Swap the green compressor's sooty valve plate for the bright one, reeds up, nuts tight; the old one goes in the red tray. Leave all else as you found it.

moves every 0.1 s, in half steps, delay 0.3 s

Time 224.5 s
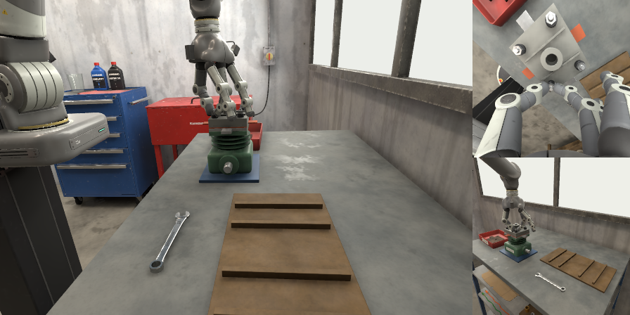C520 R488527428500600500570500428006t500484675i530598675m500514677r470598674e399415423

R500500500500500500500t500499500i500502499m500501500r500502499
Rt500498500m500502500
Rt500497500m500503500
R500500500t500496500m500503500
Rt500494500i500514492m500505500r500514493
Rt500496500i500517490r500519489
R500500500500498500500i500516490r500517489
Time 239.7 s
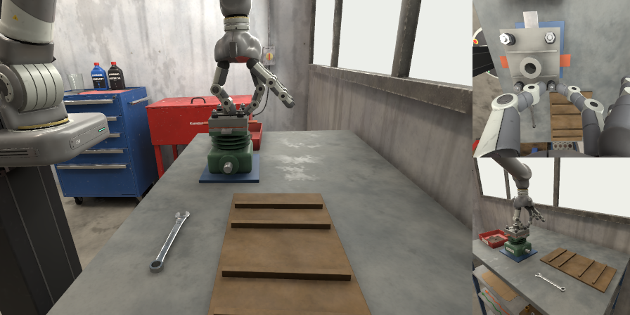C520 R505527427500600500599500484017t500479676i530625657m500519678r470625657e414421417

Rt500504500m500501500
Rt500504498i500499501m500493497r500499501
Rt500512495i500495505m500479491r500494505
Rt500520490i500493506m500467483r500493506
R500500500500504500500t500522489i500493506m500465481r500492506
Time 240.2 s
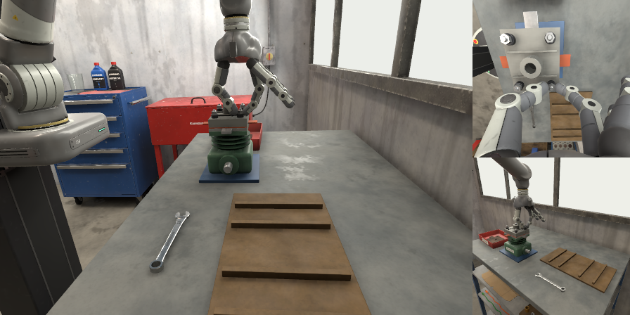C520 R505527427500600500599500483011t500483676i530624657m500517678r470625657e414421417

R500500500500524500500t500523489i500492506r500492506
R500500500500548500500t500522489i500492506r500492506
R500500500500558500500i500492506r500492505e497500504
R500500500500554500500i500492505r500492505
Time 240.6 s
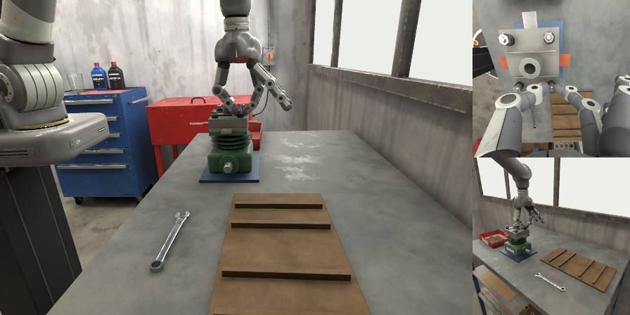C520 R505528427500600500598500480006t500484675i530618663m500514677r470617663e414421417

R500498500500534500500i500493505r500492505
Ri500494503r500492505
Ri500496502r500492505
R500500500i500499500r500493503
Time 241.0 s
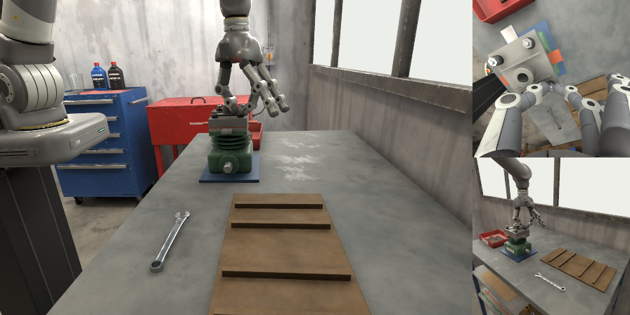C520 R505528427500600500583500444007t500484675i530607670m500514677r470607670e414421418

Rt500517492i500499501m500473487r500497501
Rt500506498i500500501m500490497r500502499
R500500500500500500500t500499500i500500501m500501500r500505498
Rt500498500m500502500
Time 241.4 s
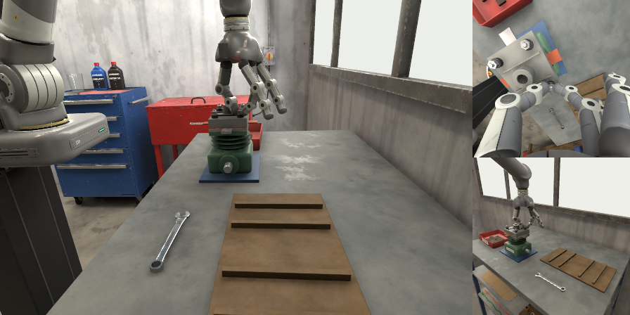C520 R505528427500600500582500442007t500484675i530603673m500514677r470597675e414421418

Rt500497499i500499500m500503499
Rt500496500m500503500
Rt500494500i500509494m500505500r500511493
Rt500493501i500519487r500515490
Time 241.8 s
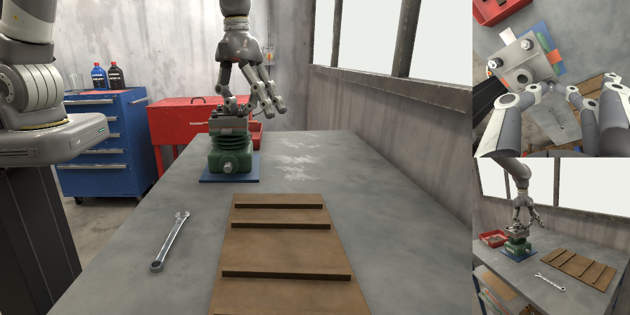C520 R505527427500600500582500443012t500482675i530602674m500517678r470602673e414421418

R500500502500484500500t500493501i500519487r500515489
R500500502500444500500t500493501r500512491
R498500502500412500500t500494501i500508494r500509493
R498500500500402500500t500499501
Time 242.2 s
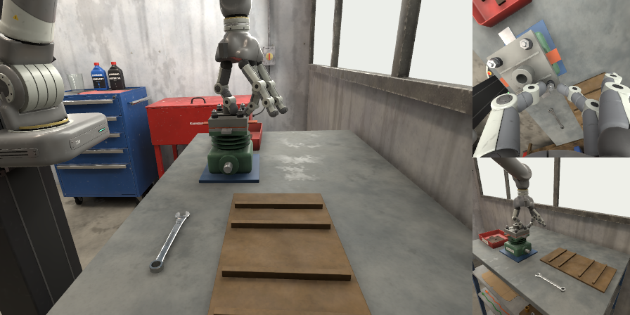C520 R505528427500600500583500444020t500478675i530608670m500521678r470613666e414421418

R500500500500402500500t500502500i500505496r500502498
R500500500500402500500t500503500i500505496r500501499
R500500498500416500500i500505495e504506478
R500500500500456502500i500505496
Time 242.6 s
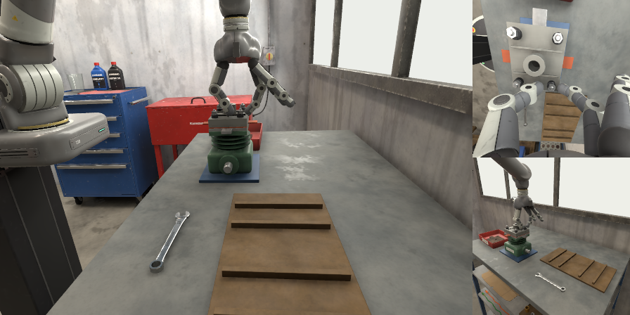C520 R505528427500600500600500506026t500473676i530618663m500522678r470624658e414421416

Ri500505496
R502500502500500500500
Ri500503497
Rt500504500i500501499m500496500
